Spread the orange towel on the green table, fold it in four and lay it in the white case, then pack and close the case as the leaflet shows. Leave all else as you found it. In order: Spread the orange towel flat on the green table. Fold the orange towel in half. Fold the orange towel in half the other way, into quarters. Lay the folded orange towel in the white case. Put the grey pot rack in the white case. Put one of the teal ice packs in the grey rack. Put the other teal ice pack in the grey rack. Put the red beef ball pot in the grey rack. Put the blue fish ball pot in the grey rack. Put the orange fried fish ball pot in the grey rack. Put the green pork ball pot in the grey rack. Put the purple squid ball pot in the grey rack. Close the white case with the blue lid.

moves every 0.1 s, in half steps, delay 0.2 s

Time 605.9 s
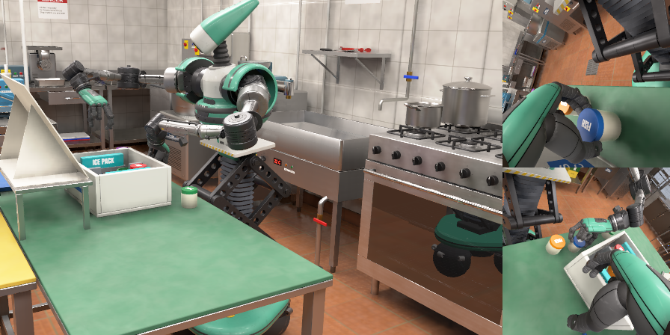C514 R359592739500600500589500454070t515504625i524589626m506589626r490540566l478539560e369556821 L415628715470595506480500402046t515486624i524425625m507426625r490459564l479461557e492578646

L500462500m500509498r500500497l500500498
L500440497
L499416499r500499497l500499498
L500402500
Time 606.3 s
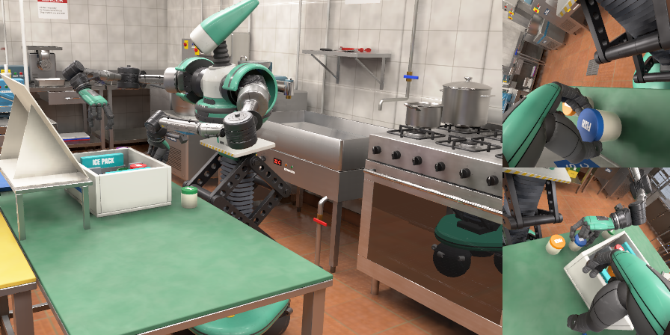C514 R359592739500600500589500454070t515504625i524589626m506589626r490540566l478539560e369556821 L415625715470595506480500402046t515486624i524425625m506426625r490460560l479461554e491576646

L497394500e488458492
L496392498r499499498l500499499e483456494
L483400488e476460498
L461416470497498500500
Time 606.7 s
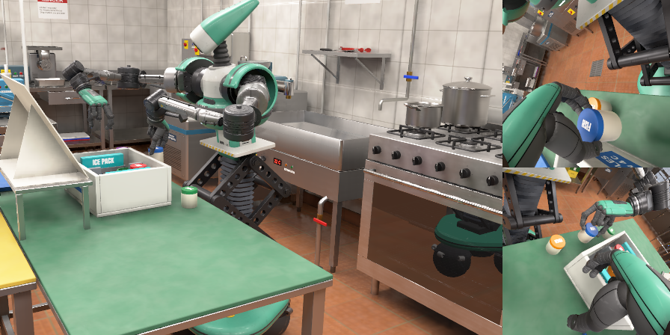C514 R359592739500600500589500454070t515504625i524589626m506589626r490540566l478539560e369556822 L415605715470595506480500402046t515486624i524425625m506426625r490459558l479460552e490570644

L438444454496498501500
L423480443496500501500
L415504437494500500500
L413516436493498501500e450496517
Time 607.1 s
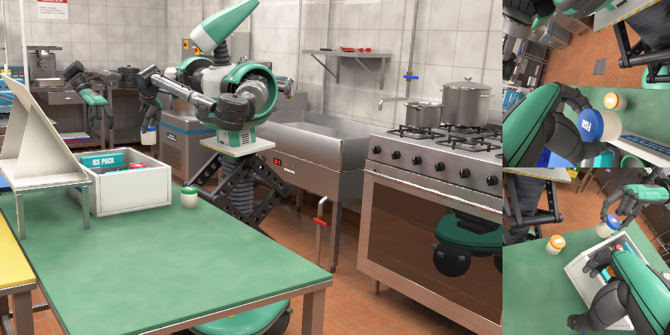C514 R359592739500600500589500454070t515504625i524589626m506589626r490540566l478539560e369556821 L407588710469595504480498402046t515486624i524425625m506426625r490458556l478459551e483563644

L415520437491498503500e451492518
L416522436491498503500e450494522
L418524435490498504500e448496526
L420530435489498502500e446494531
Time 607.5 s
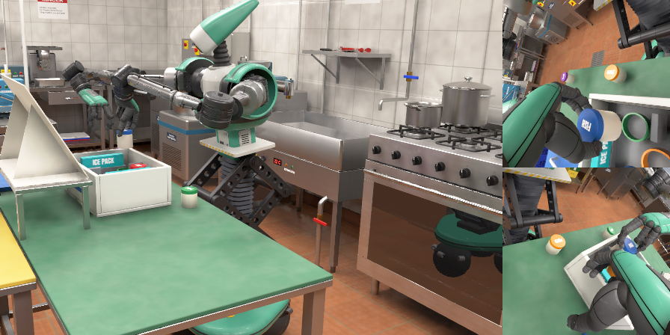C514 R359592739500600500589500454070t515504625i524589626m506589626r490540566l478539560e369556821 L389590696469595501481494402046t515486624i524425625m506426625r490458556l478459551e472562648

L430538442489498502500e451498529
L446548457491498503500e464506526
L467550473494498503500
L485540487
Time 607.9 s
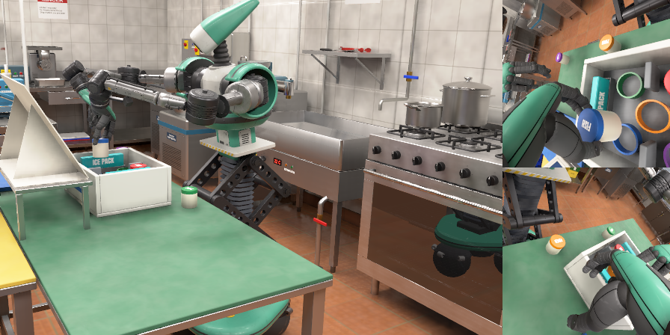C514 R359592739500600500589500454070t515504625i524589626m506589626r490540566l478539560e369556821 L373595683468595495482488402046t515486624i524425625m506426625r490458556l478459551e461561654

L499526496
hold
L500502500499500501500
L500498500
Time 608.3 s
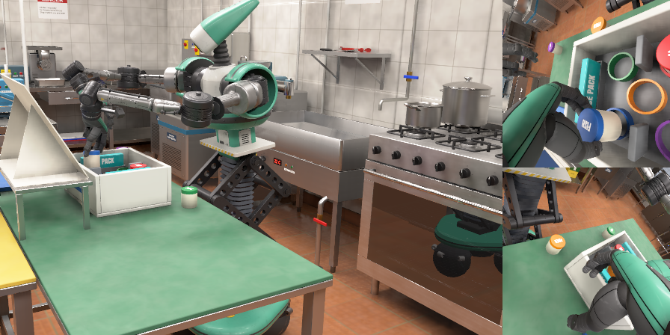C514 R359592739500600500589500454070t515504625i524589626m506589626r490540566l478539560e369556821 L368604679468594492483486402046t515486624i524425625m506426625r490458556l478459551e458564657

hold
L501504501
L500514503500500503500
L500520503501500504500
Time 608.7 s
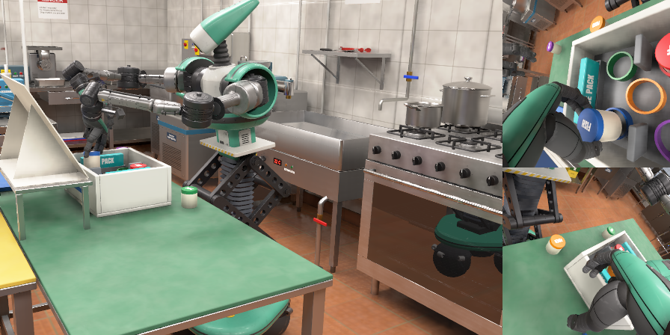C514 R359592739500600500589500454070t515504625i524589626m506589626r490540566l478539560e369556821 L368604679467594492483486403046t515486624i524425625m506426625r490458556l478459551e458564657

L500514503
L500510503
L501506504
L501508501504500499500
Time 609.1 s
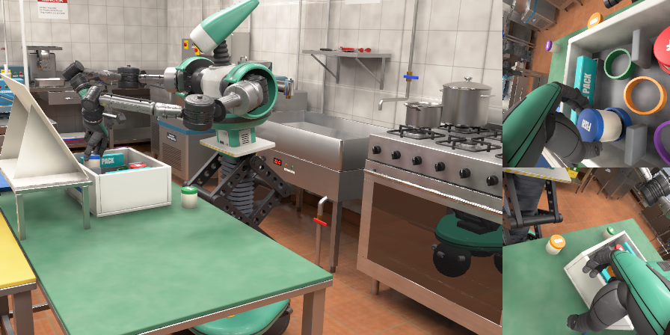C514 R359592739500600500589500454070t515504625i524589626m506589626r490540566l478539560e369556821 L368608680465593492483486402046t515486624i524425625m506426625r490458556l478459551e459566656

L502510496511500498500
L500512492516500496500
L499516490517502498500
L497518491513502499500
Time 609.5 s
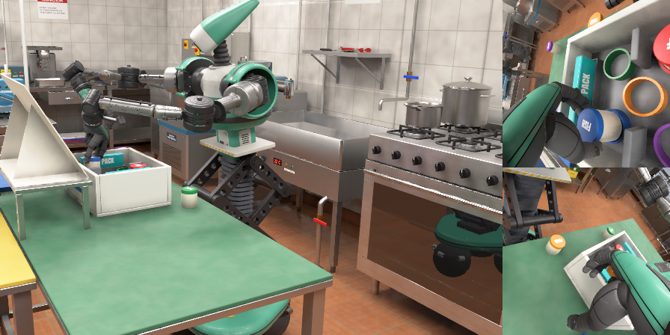C514 R359592739500600500589500454070t515504625i524589626m506589626r490540566l478539560e369556821 L368610680466594496483489402046t515486624i524425625m506426625r490458556l478459551e459568657

L499518496507500499500
L499514499
hold
hold
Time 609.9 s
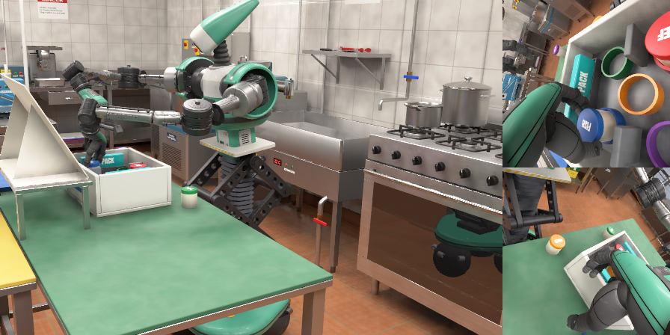C514 R359592739500600500589500454070t515504625i524589626m506589626r490540566l478539560e369556821 L368613678467594505482499402046t515486624i524425625m506426625r490458556l478459551e458570658

hold
R510504499500502500500 Lt500486498i499507499m500507498r500499500l500499500
R524510499500504500500 Lt500495500i500502500m500502500l500499500
R545520499500506500500 L500502500t500501500i500499500m500499500r500501500l500501500
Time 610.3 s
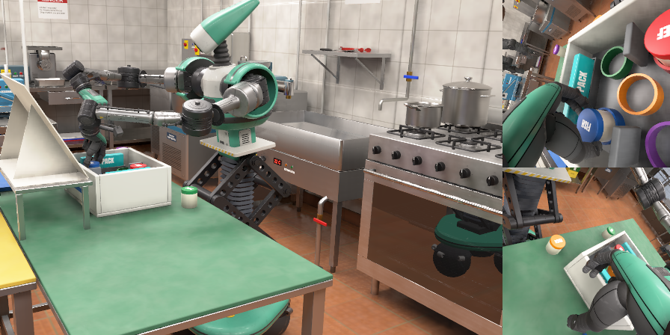C514 R360592739500600500589500453070t515504625i524589626m506589626r490540566l478539560e369556821 L368614678467594505483499402046t515487624i524425625m506427625r490458556l478459551e457571659

R567528498500508500500 L500498500t500501500i500499500r500501500l500501500
R585536498500512500500 L500490500t500501500i500498500m500498500
R593540498500514500500 L501476499t500502500i500498500m500497500
R600544500499514499500e510508532 L510452496500500497500t500505500i500493500m500493500r500500501l501500501e505476490
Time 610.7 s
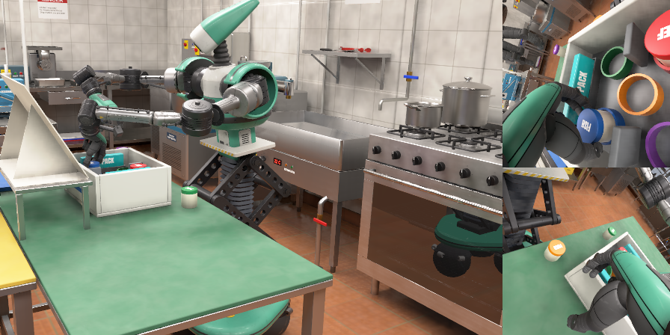C514 R371597738500600500586500449070t515504625i524589626m506589626r490540566l478539560e370558826 L368614678468594505483499402049t515489624i524424625m506425625r490459556l478459551e457571659

R602544498499516499500e509506527 L521436494t500509500i500488500m500487500r500500502l501502503e513468482
R602542498499516499500e508508520 L549436488499500493500t500506500r500501506l501501505
R599544498501514499500 L574446480498500489500m500493500r500501504
R582548497500512500500 L593462474498500486500l500500502
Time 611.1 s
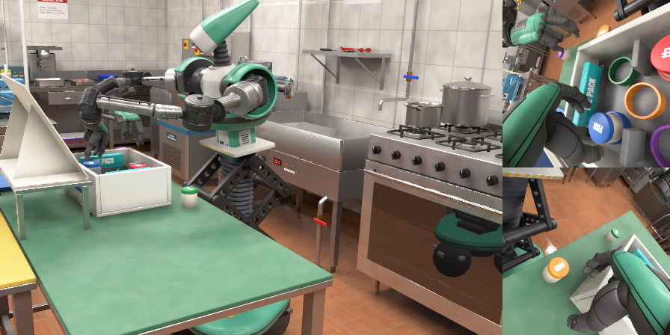C514 R391606737499600500580500440070t515504625i524589626m506589626r490540566l478539560e372560832 L371603677469595505483499402066t515495624i524414626m506415625r490459558l478460553e459566656

R561550498499508499500 L599474471499500484500t500499500r500500502l500500502
R535542500499504499500 L600482473499500484500
R514530501 L600482473498500483500r500500502
R503516500 L601482474499500482500r500500502l501500502
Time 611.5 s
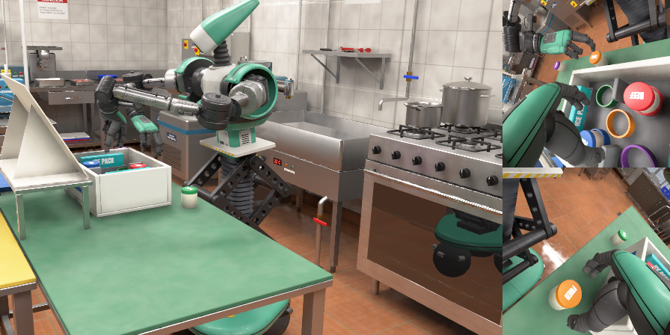C514 R407617737500600500575500434070t515504625i524589626m506589626r490540566l478539560e373563833 L390596672478598503483499402070t515496624i524411625m506411625r490460563l478461557e472564649

L601482474499500482500r500500502e573486482
L600484473498498483500r500500502e576484484
L600482473498500483500e574486489
R499500501 L592486475499500484500
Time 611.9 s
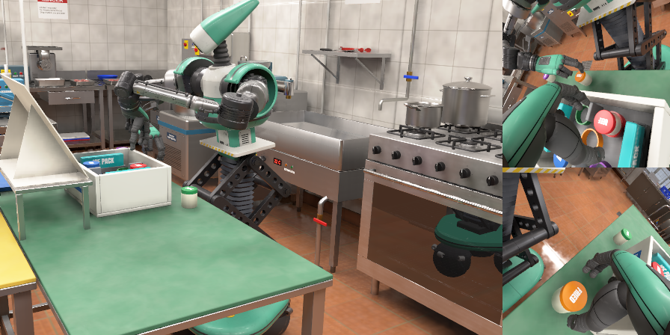C514 R408620737500600500575500434070t515504625i524589626m506589626r490540566l478539560e373565833 L412592666489599501483499401070t515496624i524411625m506411625r490460565l479461559e487562643

L574488480499500487500
L547502486500500492500
L524512494500500494500
R500500500 L509512497
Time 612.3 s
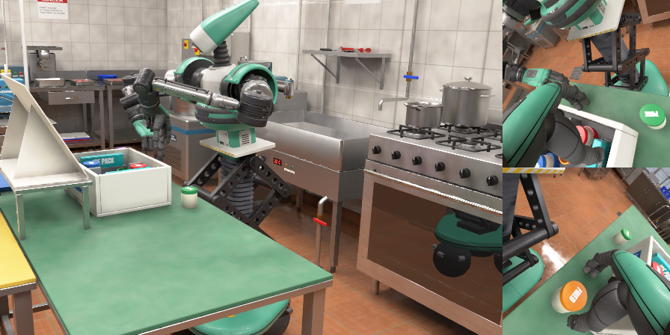C514 R408620737500600500575500434070t515504625i524589626m506589626r490540566l478539560e373565833 L430590661498600500483499401070t515496624i524411625m506411625r490460566l479461559e502560642

hold
hold
hold
R503510497t500501500i500498500m500497500
R504522496t500504500i500496500m500495500
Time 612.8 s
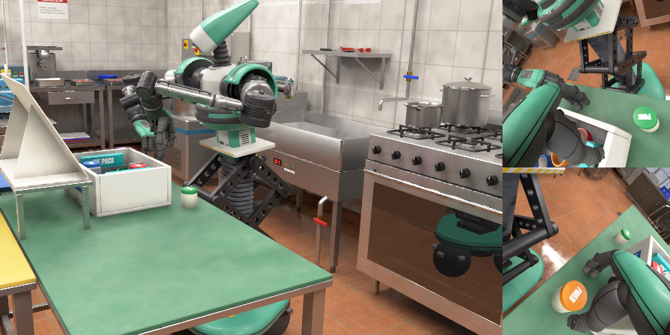C514 R407620737500600500575500434070t515504625i524589626m506589626r490540566l478539560e373565833 L432592661500600500483500401070t515496624i524411625m506411625r490460566l479461559e504560642

R503532497i500496500m500495500
R499534499t500504500i500495500m500495500
R500530500t500503500i500495500m500495500e500504497
R500520500t500503500i500495500m500495500
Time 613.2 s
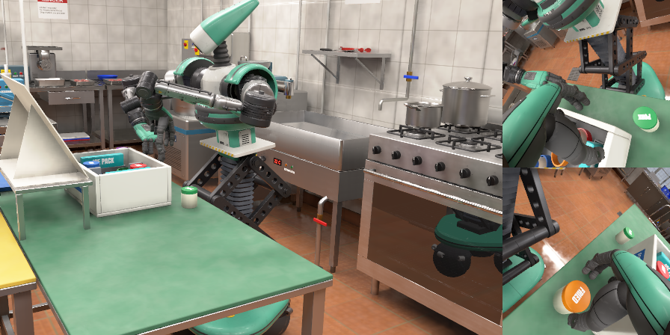C514 R408624736500600500575500434064t515507625i524586626m506585626r490540566l478539560e373567832 L432592661500600500483500401070t515496624i524411625m506411625r490460566l479461559e504560642

R500508500t500503500i500495500m500495500
Rt500504500i500495500m500495500
R500500500t500504500i500495500m500495500
Rt500504500i500495500m500494500
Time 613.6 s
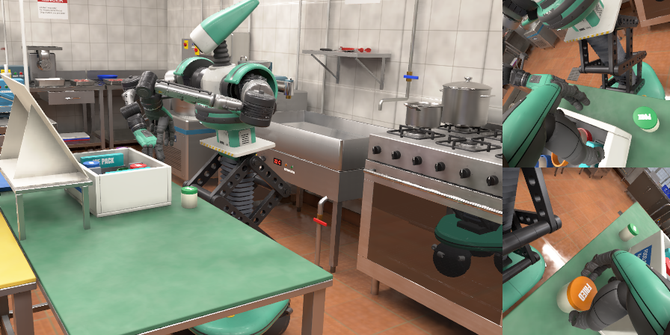C514 R408628736500600500575500434054t515510625i524580626m506579626r490540566l478539560e373567832 L432592661500600500483500401070t515496624i524411625m506411625r490460566l479461559e504560642

Rt500499500i500495500m500499500
Rt500501500i500499500m500499500
Rt500509499i500498499m500496498r500500499l501501499
Rt500517498i499495499m500493498r500500497l501500497
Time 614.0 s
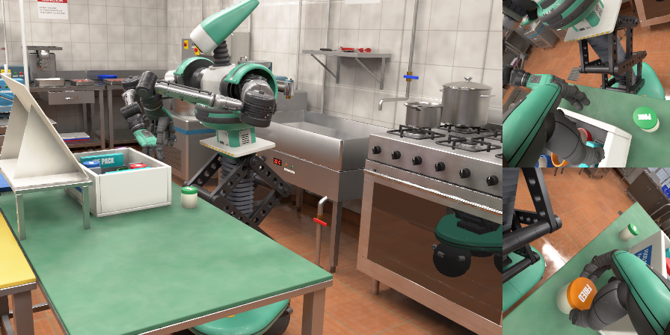C514 R408629736500600500575500434049t516511625i524575626m506575626r490540566l478539560e373567832 L432592661500600500483500401070t515496624i524411625m506411625r490460566l479461559e504560642

Rt501520497i499492498m500491497
Rt501518498i499492499r500500497l501500497
Rt501519497i499490498m500490497r500500497l501500497
hold
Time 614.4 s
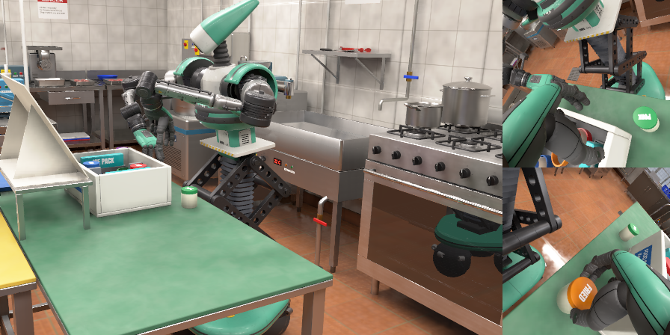C514 R408629736500600500575500434046t515514624i524574625m506575625r490540563l479539557e373567832 L431592661500600500483500401070t515496624i524411625m506411625r490460566l479461559e504560642

Rr500500497l500500498
R500498500
R500488500i499491499r500501497l500501498
R500472500
R500446500
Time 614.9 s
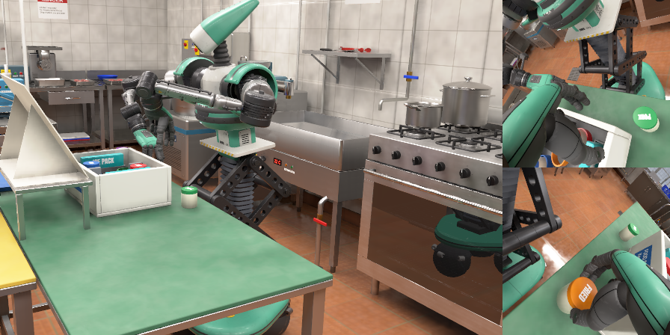C514 R408629736500600500575500434046t515513624i524574625m507575625r490540559l479539554e373567832 L432592661500600500483500401070t515496624i524411625m506411625r490460566l479461559e504560642

R500422500r499501498l500501499
R497402494
R495396483e491460481
R490400463503500503500m499490498r500502499l500501499
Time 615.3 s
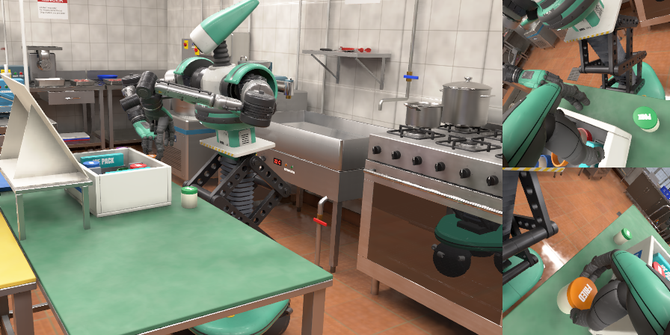C514 R408618736500600499575500434046t515514624i524574626m507575625r490541557l479540552e373564832 L431592661500600500483500401070t515496624i524411625m506411625r490460566l479461559e504560642

R484408441
R477424423506500503500
R474436410504500504500 L500500500
R473448403504500504500e493468398
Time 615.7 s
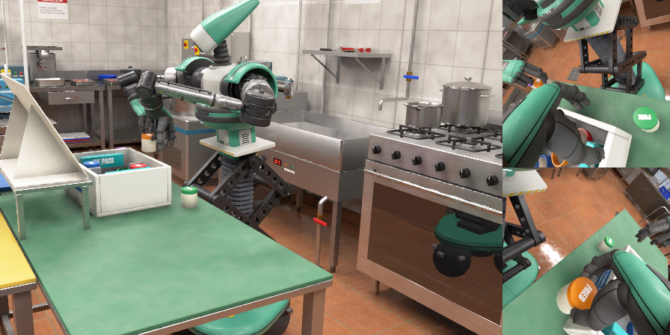C514 R406597729499600500575501434046t515514624i524574626m506575626r490543556l478542551e370557824 L432592661500600500483500401070t515496624i524411625m506411625r490460566l479461559e504560642

R470458400503500506500e501470398
R470476397503500506500e510478396
R469494393503500506500e520484392
R469512393504500507500
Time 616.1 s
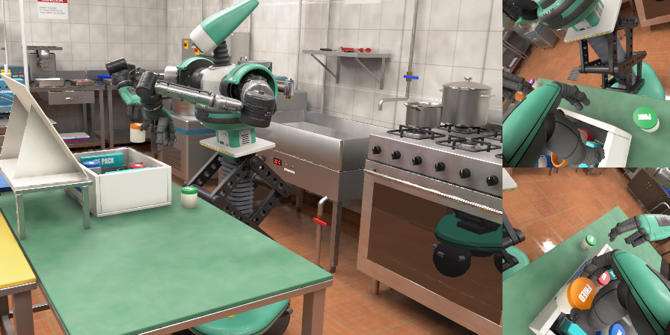C514 R400586709496600504575506434046t515514624i524574626m506575626r490543556l478542551e368550802 L432592661500600500483500401070t515496624i524411625m506411625r490460566l479461559e504560642

R470526394503502506500
R472544406503502506500
R476556421
R484566447500500506500
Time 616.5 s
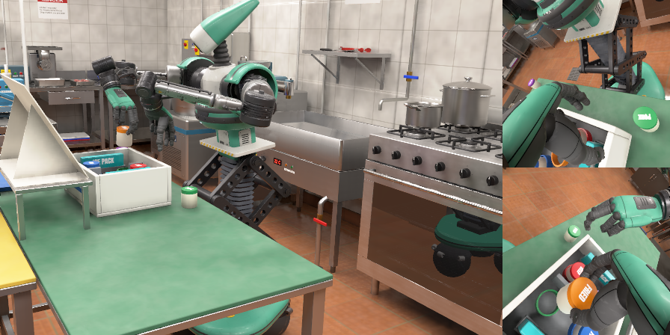C514 R393587687493599508574511434046t515514624i524574626m506575626r490543556l478542551e374549779 L432592661500600500483500401070t515496624i524411625m506411625r490460566l479461559e504560642

R490568468
R493556487e506520489
R497538497
R499518501
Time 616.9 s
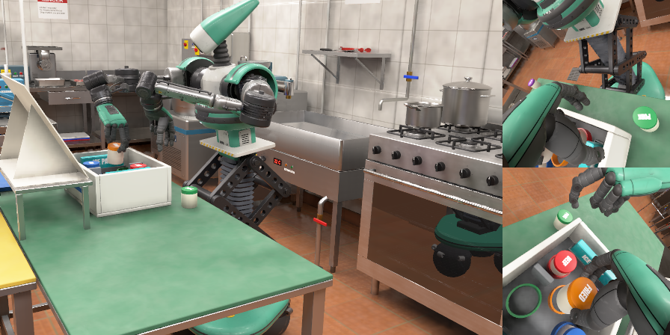C514 R390599675490599509574514434046t515514624i524574626m506575626r490543556l478542551e380554767 L432592661500600500483500401070t515496624i524411625m506411625r490460566l479461559e504560642

R501506501
hold
hold
R500508500501500499500
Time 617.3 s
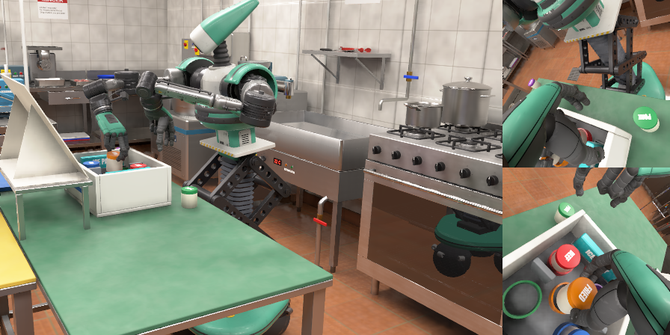C514 R389605674490599509574513434046t515514624i524574626m506575626r490543556l478542551e380556767 L431592661500600500483500401070t515496624i524411625m506411625r490460566l479461559e504560642

R500518500500500497500
R501518501
R501510501
R504506499
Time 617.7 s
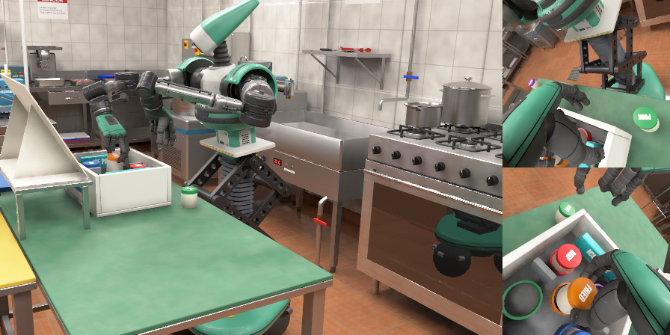C514 R390607674491599509574513434046t515514624i524574626m506575626r490543556l478542551e380557766 L432592661500600500483500401070t515496624i524411625m506411625r490460566l479461559e504560642

R503506497499500499500
R500510500495500494500
R494512505490500490500
R493514510488500487500
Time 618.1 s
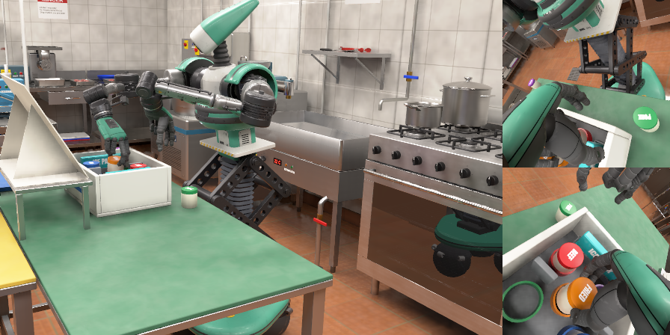C514 R390609674491599508574512434046t515514624i524574626m506575626r490543556l478542551e380558766 L432592661500600500483500401070t515496624i524411625m506411625r490460566l479461559e504560642

R491516508489500488500
R494518505493500490500
R499518501
R500512500
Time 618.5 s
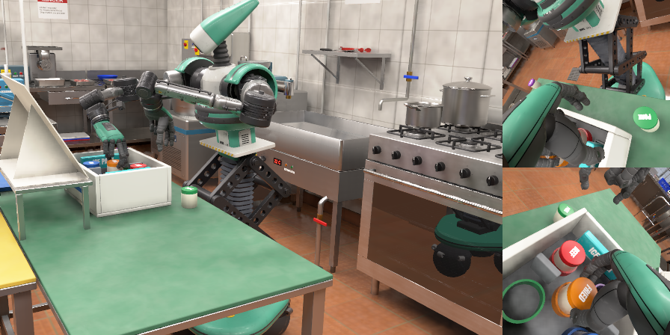C514 R389612675499600501575501433046t515513624i524574626m506574626r490543556l478542551e378563771 L431592661500600500483500401070t515496624i524411625m506411625r490460566l479461559e504560642

hold
hold
hold
Rt501510499i500496499m500495499 L506508500500500503500
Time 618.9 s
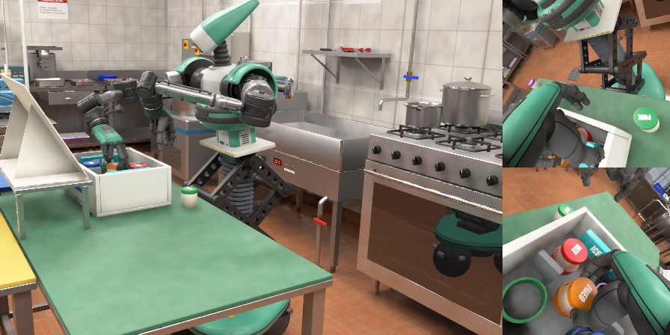C514 R389614675502600500575499433046t515513624i524574626m506574626r490543556l478542551e378565771 L432592661500600500483500401070t515496624i524411625m506411625r490460566l479461559e504560642

Rt499500500i500499500m500499500 L516520499501502507500
R501502501t500499500i500501500m500501500 L531540498504502513500
R500498500t500499500i500502500m500502500 L544560497504502519500
R500488500t500499500i500503500m500503500 L558576498505502523500
